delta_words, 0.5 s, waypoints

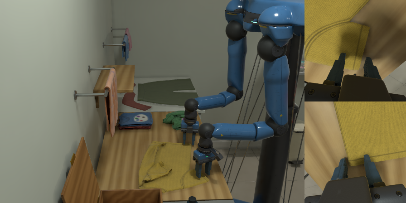R 198 875 1529, -3 100 0, -99 -3 13, 38. L 232 874 1232, -2 100 -1, 90 2 44, 42. Base. Camera 901, 0 38 92, 100 1 0

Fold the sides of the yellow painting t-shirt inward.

R down 14 near 1 tipleft 1 L down 14 away 1 tipnear 1 tipleft 1 B500500500
